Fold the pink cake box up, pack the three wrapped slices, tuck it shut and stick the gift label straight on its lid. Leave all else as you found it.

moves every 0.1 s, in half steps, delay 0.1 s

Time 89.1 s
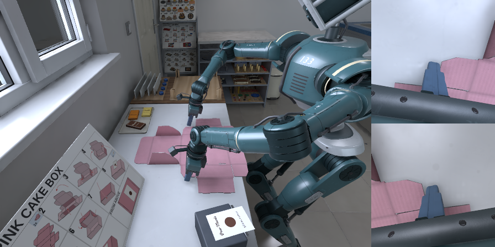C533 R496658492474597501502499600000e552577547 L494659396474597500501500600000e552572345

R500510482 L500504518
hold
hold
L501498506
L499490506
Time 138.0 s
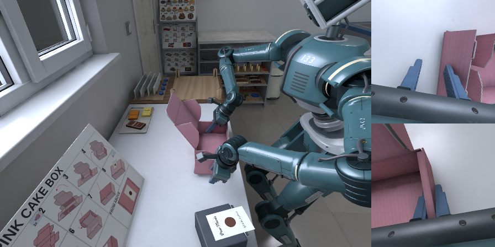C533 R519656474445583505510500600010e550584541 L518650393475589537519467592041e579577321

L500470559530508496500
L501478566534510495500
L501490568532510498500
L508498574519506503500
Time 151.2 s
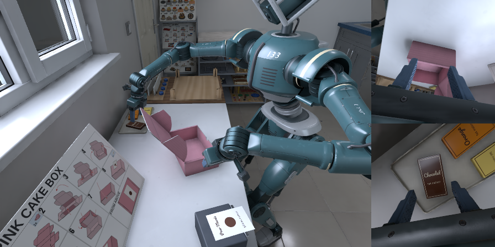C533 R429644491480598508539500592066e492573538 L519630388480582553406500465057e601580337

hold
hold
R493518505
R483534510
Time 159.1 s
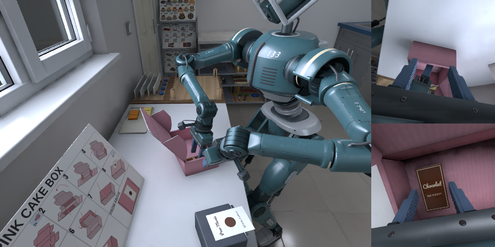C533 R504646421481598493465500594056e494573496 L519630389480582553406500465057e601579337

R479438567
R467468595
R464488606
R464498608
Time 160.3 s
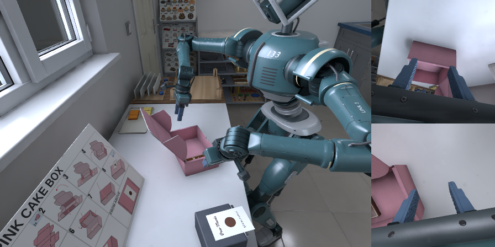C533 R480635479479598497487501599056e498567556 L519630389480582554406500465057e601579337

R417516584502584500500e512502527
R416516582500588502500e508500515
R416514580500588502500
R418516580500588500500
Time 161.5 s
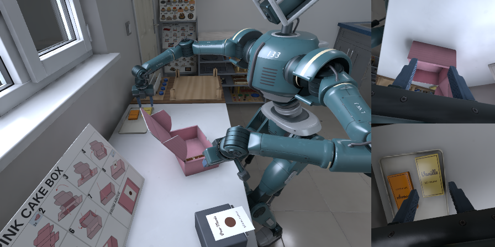C533 R435644524500598520600500502056e497573553 L519630389480582553406500465057e601579337

hold
hold
R500500500500500500500
R500502502500500500505
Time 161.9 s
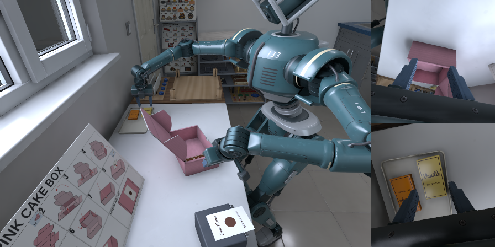C533 R435644524499598521600500503056e497573553 L519630389480582553406500465057e601579337

R499516510
R498532518500502500500
R499542524
R501542522
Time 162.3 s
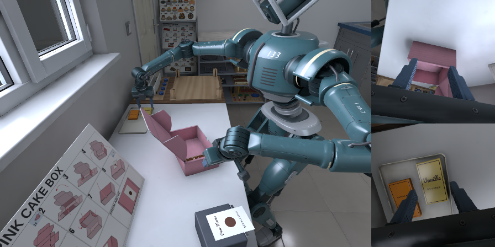C533 R435648527499598520600500502061e497574553 L519630389480582553406500465057e601579337

R502532514
R501524506
R500518500
R500514500
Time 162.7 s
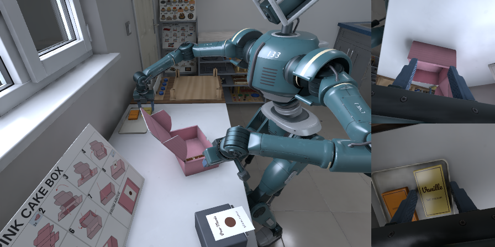C533 R435655529499598520600500502061e497578553 L519630389480582553406500465057e601579337

hold
R500506500
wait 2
R500502500
R500498500
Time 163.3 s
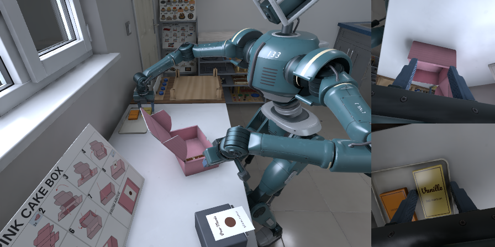C533 R435655529500598520600500502061e497578553 L519630389480582553406500465057e601579337

hold
hold
R498498500500500500485
hold
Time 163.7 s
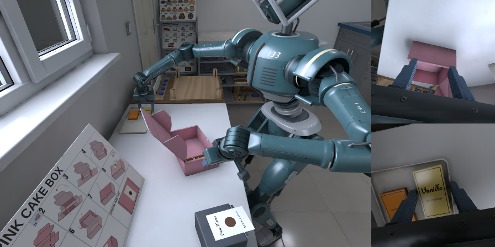C533 R435655529500598521600500502061e497578553 L519630389480582553406500465057e601579337

hold
hold
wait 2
R500486500
R500460500
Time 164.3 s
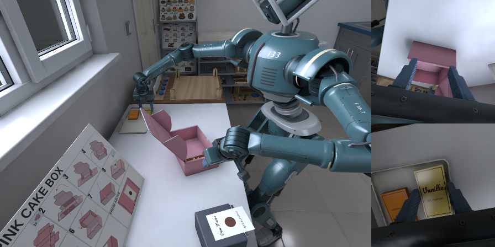C533 R435655529500598520600500502051e497577553 L519630389480582553406500465057e601579337

R505432493500494500500
R516414484500484500500e510456527
R534422465500466500500e515456532
R555446444502444498500
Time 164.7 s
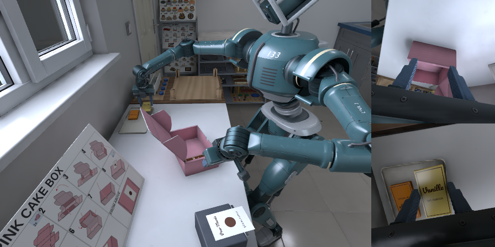C533 R437640527497598520599501510051e499570559 L519630389480582554406500465057e601580337

R569472428502428498500
R574486421500420498500
R576492419500418498500
R575492417500418498500
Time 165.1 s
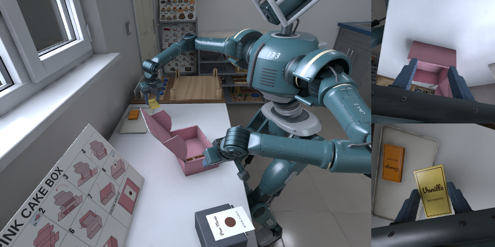C533 R451635512487598517581500558051e502567563 L519630389480582554406500465057e601580337

R575492417500420498500
R578492419498420498500
R578492419498420498500e492490487
R578492419500420498500
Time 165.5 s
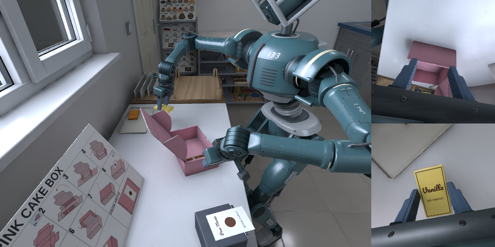C533 R467633495480598507535500594051e501566561 L519630389480582553406500465057e601579337

R577494417500422500500
R575496413500428500500
R566498410500440498500
R558500405500456498500
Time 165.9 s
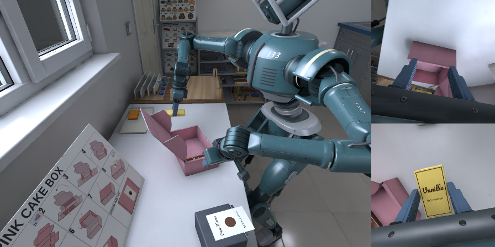C533 R481632480479598497487500599051e498566555 L519630389480582553406500465057e601579337

R549504400500474500500e467498408
R538506398500488500500e471496393
R529508405
R523508420
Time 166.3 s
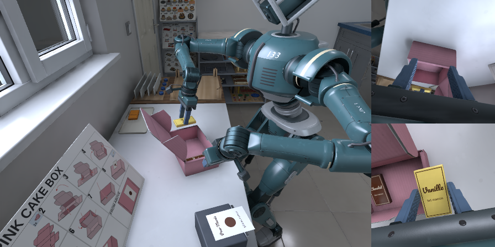C533 R492632459480598493465499594051e491565536 L519630389480582553406500465057e601579337

R517504447498500500500
R509500475
hold
hold
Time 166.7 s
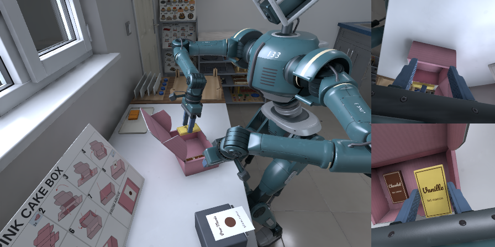C533 R496633447481598493464500593051e490566523 L519630389480582553406500465057e601579337

hold
hold
R494520501
R490540499
R492564499
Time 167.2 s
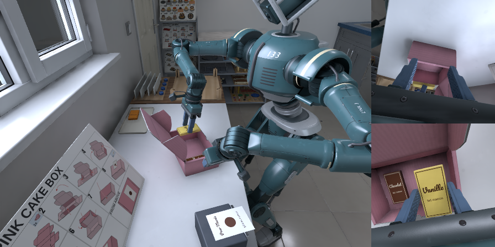C533 R495635447481598493464500593051e490567524 L519630389480582553406500465057e601579337

R496574499
R500570500
R500556500
R502538500
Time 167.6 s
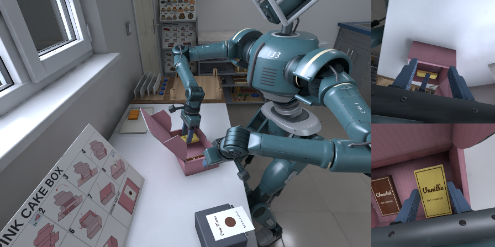C533 R494650447481598493465500594051e490576522 L519630389480582553406500465057e601579337

R500524502
R500514500
R500510500
R500506500
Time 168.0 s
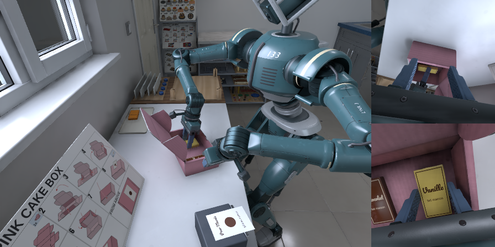C533 R494655447480598493465500594051e490578521 L519630389480582553406500465057e601579337

hold
hold
R500502500500500500510
R500502500500500500505
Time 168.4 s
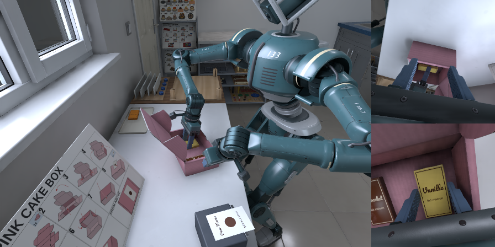C533 R494655447480598492465500593052e490579521 L519630389480582553406500465057e601579337

hold
hold
hold
hold
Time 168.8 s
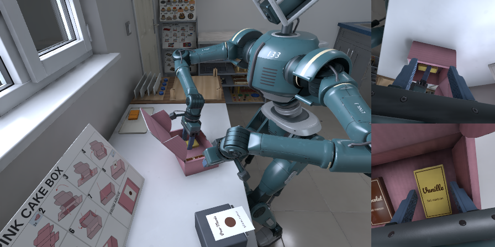C533 R494656447480598492465500594059e490579521 L519630389480582553406500465057e601579337

hold
hold
R500486500
R502460500
R502432502
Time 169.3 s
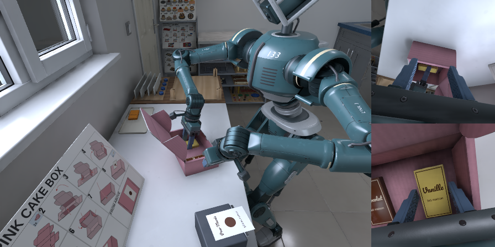C533 R494654447480598492464500593056e490577522 L519630389480582553406500465057e601579337

R503410506
R495414525
R482436557
R469464585
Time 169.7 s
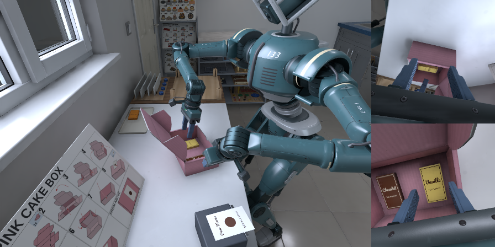C533 R494637451480598492464500593056e490568530 L519630389480582554406500465057e601579337

R463484596
R455496595502502500500
R446502590502506500500
R435506584500508500500
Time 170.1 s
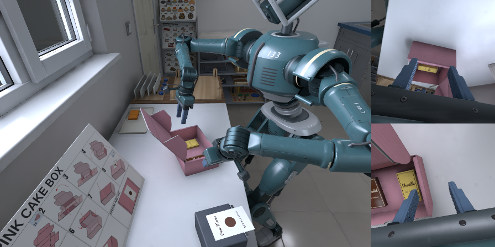C533 R485633470480598493465500594056e496566551 L519630389480582554406500465057e601579337

R425510575500510500500
R417514570502512500500e522500539
R414516564502512500500e516500528
R414516564500512500500e513502520
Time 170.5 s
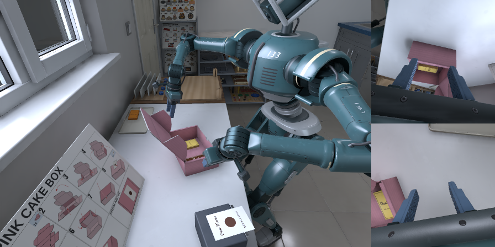C533 R469636486480598494472500596056e501567560 L519630389480582553406500465057e601579337

R414516564500512500500
R412514565500512502500
R414514562500512502500
R414516564502512502500
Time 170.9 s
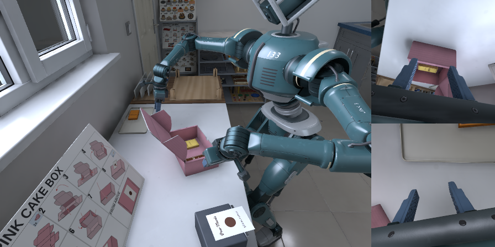C533 R451639499480598496481500598056e502568563 L519630389480582553406500465057e601579337

R414514562502512502500
R414514562500512500500
R414514562500512500500
R421514557500512502500
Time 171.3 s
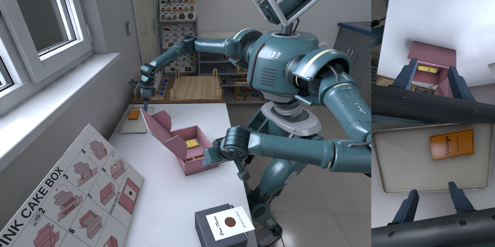C533 R435642511480598497488500599056e501570561 L519630389480582553406500465057e601579337

R436510547500510502500
R458506532
R480502515
hold
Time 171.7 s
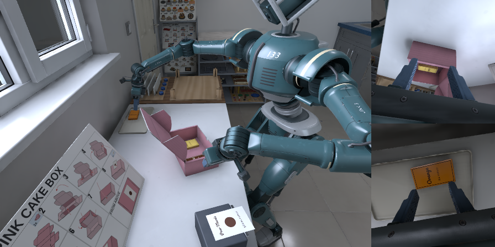C533 R421644521480598498495501600056e498573555 L519630389480582553406500465057e601579337

hold
hold
R496510499500502500540
R492518499500502500540
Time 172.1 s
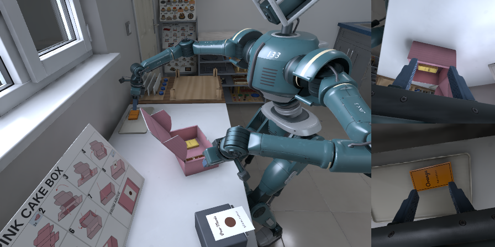C533 R420644521479598499495500600060e497573554 L519630389480582553406500465057e601579337

R490522497500500500540
R490520499502500500540
R492520497
R490520499
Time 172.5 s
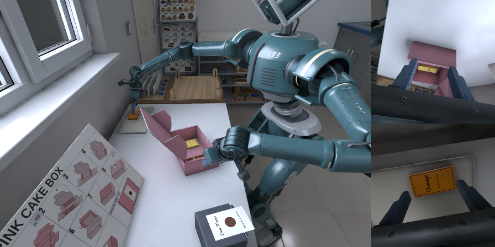C533 R418649521480598499496500600096e496576551 L519630389480582553406500465057e601579337

R490522499
R490522499
R494526499
R498528498
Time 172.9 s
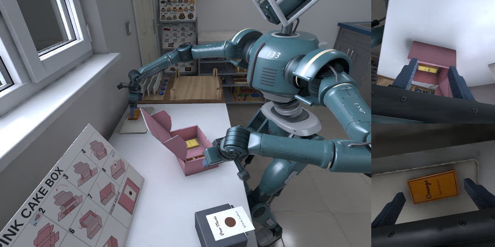C533 R417653520479598499496500600109e495578548 L519630389480582553406500465057e601579337

R500520500
hold
hold
R500500500500498500500
hold
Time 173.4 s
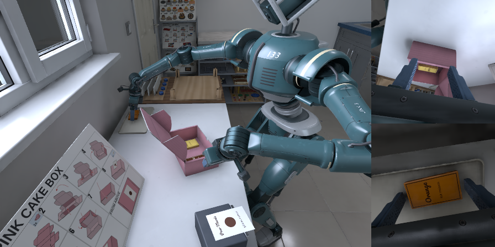C533 R417656520479598499496500600109e495580546 L519630389480582553406500465057e601579337

hold
R500500500500500500480
hold
hold
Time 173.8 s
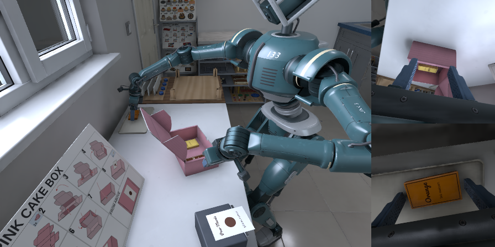C533 R416656520479598499495500600101e495580546 L519630389480582553406500465057e601579337

hold
R500496500
R500472500
R502442500500502500500
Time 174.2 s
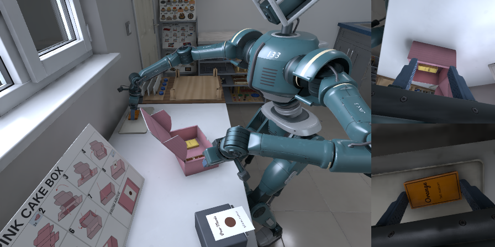C533 R416656520479598499495500600094e495580546 L519630389480582553406500465057e601579337

R513416492498506500500
R530410484500512500500e511448539
R556430470500524500500e518450544
R583458456500534500500
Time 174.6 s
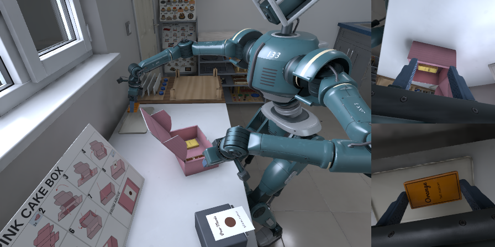C533 R421639518479598500501500600094e498570555 L519630389480582554406500465057e601580337

R598480448500540500500
R602492446498542498500
R604496445498542498500
R602496446500542498500
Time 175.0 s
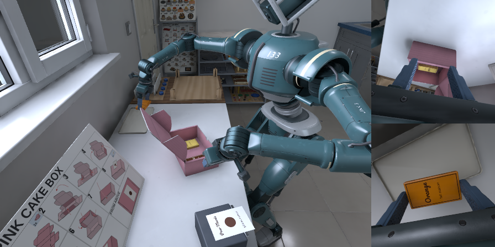C533 R438635509479598505526500597094e500566560 L519630389480582553406500465057e601579337

R602496446500542498500
R602496446500540498500
R604494445500542500500e487492476
R604494445500542500500e483492468
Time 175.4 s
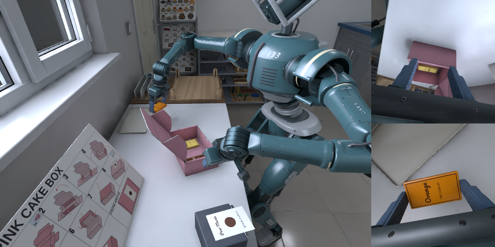C533 R462634497482598512556500583094e499565558 L519630389480582553406500465057e601579337

R603496443500542498500e481496462
R601498442500540498500e477498449
R591496431498538498500
R582500422498536498500
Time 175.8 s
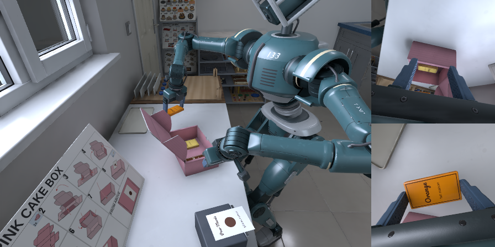C533 R483632485486598516578500563094e494564547 L519630389480582553406500465057e601579337

R566502408500534498500
R553504398500528500500
R544506393500524500500
R538506392498520500500
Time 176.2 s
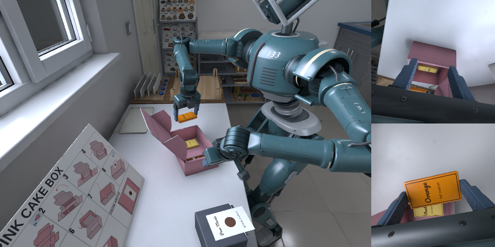C533 R496633465491598519590500544094e490567525 L519630389480582553406500465057e601579337

R523510390498514500500
R511514391498508500500
R503516405
R500512427
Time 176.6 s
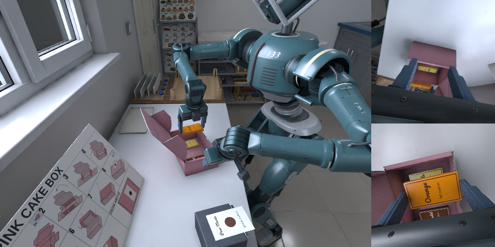C533 R501635443493598520594499535094e492570503 L519630389480582553406500465057e601579337

R498506458
hold
hold
hold
